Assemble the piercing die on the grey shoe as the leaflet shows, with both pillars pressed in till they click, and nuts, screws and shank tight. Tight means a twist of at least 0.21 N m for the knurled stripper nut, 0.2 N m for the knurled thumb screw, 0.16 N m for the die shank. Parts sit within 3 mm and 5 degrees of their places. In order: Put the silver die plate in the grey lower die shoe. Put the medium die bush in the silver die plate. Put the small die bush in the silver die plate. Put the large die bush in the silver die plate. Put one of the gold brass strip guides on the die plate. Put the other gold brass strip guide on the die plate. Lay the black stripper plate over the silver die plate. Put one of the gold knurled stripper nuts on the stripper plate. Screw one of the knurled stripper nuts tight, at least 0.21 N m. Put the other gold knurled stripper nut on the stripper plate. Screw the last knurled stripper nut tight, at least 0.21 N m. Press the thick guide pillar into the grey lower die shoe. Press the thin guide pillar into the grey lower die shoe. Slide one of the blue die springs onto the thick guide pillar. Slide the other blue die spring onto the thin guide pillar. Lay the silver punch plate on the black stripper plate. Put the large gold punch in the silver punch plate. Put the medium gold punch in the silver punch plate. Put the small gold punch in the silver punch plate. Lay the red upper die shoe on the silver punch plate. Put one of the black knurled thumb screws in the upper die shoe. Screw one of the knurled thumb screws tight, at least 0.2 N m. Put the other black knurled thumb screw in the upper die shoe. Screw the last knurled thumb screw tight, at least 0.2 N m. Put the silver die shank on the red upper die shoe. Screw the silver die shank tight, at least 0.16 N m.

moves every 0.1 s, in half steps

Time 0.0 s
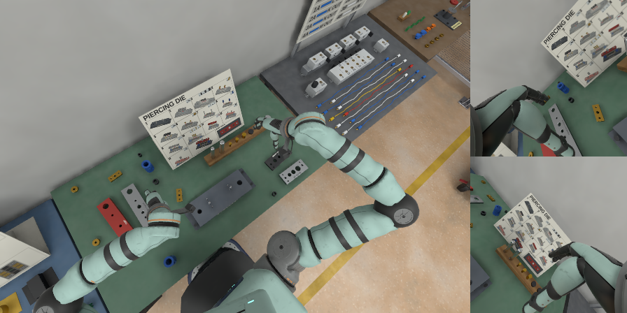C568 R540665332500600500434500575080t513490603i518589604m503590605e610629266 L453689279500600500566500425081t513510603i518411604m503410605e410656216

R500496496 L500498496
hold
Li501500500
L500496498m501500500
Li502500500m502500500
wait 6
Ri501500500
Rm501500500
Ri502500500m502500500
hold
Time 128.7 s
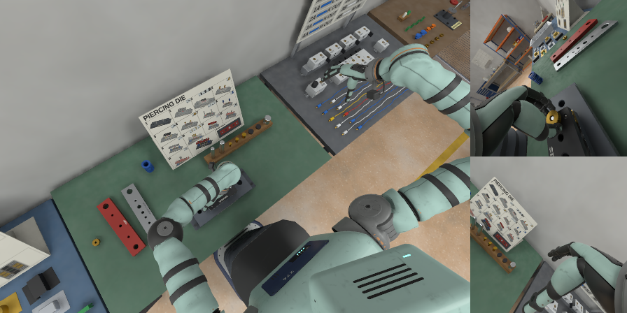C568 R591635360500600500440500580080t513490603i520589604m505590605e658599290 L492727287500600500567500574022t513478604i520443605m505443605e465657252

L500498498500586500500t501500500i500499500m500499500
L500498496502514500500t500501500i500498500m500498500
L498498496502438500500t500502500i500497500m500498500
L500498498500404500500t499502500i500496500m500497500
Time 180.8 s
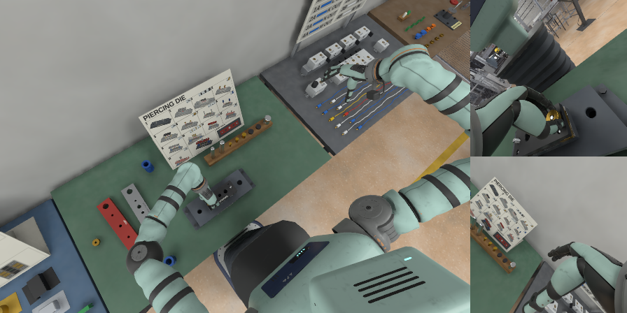C568 R591635360500600500440500580080t513490603i520589604m505590605e658599291 L492728287500600500421500562017t519475604i520445606m503446605e453662239

Lt485476489
Lt492479492i498517494m502514494
Lt494491498i500507498m501506498
Lt501500500i500499500m499500500
Lt499501500m499499500
Lt499502500i499499500m499498500
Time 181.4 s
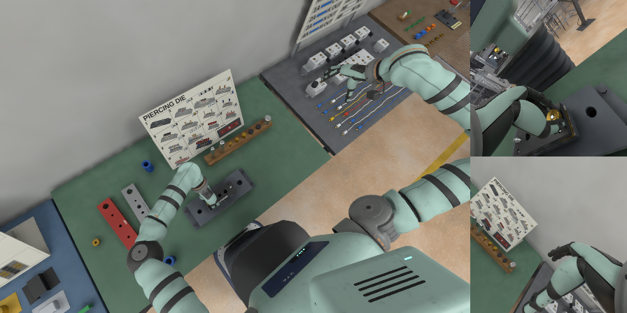C568 R591635360500600500440500580080t513490603i520589604m505590605e658599291 L492728287500600500422500562021t521477604i520443606m503445606e453662240

Lt498502500i499499500
Lt498504500i499497500m500496500
Lt496510500i499491499m501489499
Lt495508500i500491498m502491499
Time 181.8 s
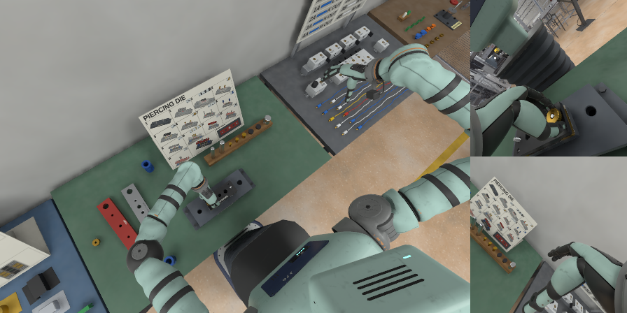C568 R591635360500600500440500580080t513490603i520589604m505590605e658598290 L492728288500600500422500562030t519481604i519438606m503440606e453662240

Lt495506501i500494499
Li501499500
Lt498501500m501500500
Li500502500
L502496494t499500500i500501500
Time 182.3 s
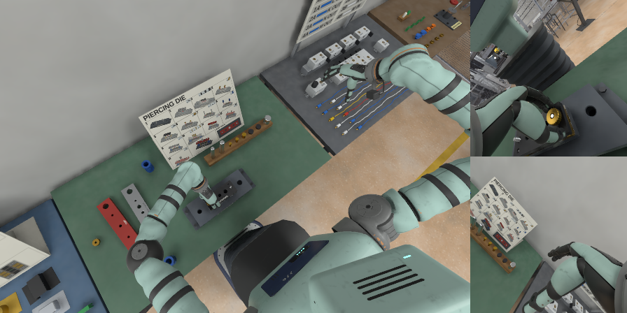C568 R591635360500600500440500580080t513490603i520589604m505590605e658598290 L492728288500600500422500562041t514487604i520433605m505434605e453662240

L504496492502498500500
L502498492502472500500
L500498494500438500500
L500496496500420500500
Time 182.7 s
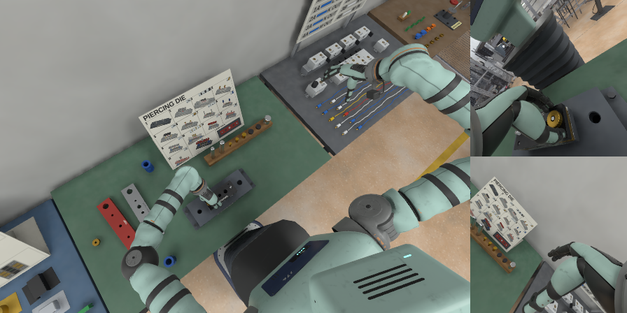C568 R591635360500600500440500580080t513490603i520589604m505590605e658598290 L492728287499600500410499543041t513487605i520434605m505434605e449663234

L498498496500416500500
L498498496502416498500
L500498498502418498500e466492444
L502496498502444498500
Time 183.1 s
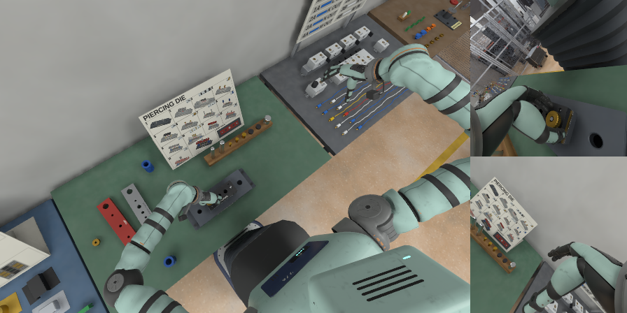C568 R591635360500600500440500580080t513490603i520589604m505590605e658599290 L492728287499600500402499481041t513487605i520434605m505434605e441662222

hold
hold
hold
L498498498500500500500
